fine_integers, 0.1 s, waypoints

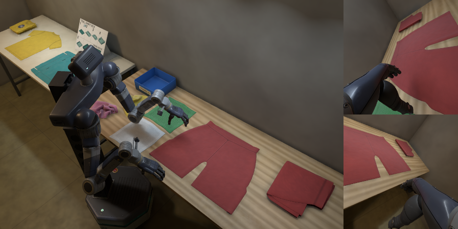R 413 -303 968, 0 0 -100, 100 -2 0, 92, tips 15 -7 124, 21 100 125, 4 101 125, -12 101 122, -28 101 104. L 498 101 946, 0 0 -100, -100 1 0, 92, tips 15 7 124, 21 -100 125, 4 -101 125, -13 -102 122, -28 -101 104. Base. Camera 717 -1201 2305, -14 71 -69, 99 13 -6
41257,-30295,96829,-22409,-21964,-5,9233,1509,-688,12396,2102,9966,12523,397,10126,12535,-1250,10131,12177,-2823,10098,10419,49791,10080,94583,22085,-22332,-89,9228,1520,687,12397,2102,-9968,12523,406,-10114,12533,-1250,-10152,12168,-2824,-10098,10418,0,0,0

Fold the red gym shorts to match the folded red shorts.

40840,-27521,96717,-22209,-22194,5,6195,1511,1040,12424,2102,8330,12545,398,8487,12532,-1250,8496,12168,-2761,8837,10946,52180,11939,94533,22214,-22213,-22,6190,1522,-1042,12426,2103,-8332,12545,407,-8478,12529,-1250,-8518,12160,-2762,-8838,10945,1,14,-1
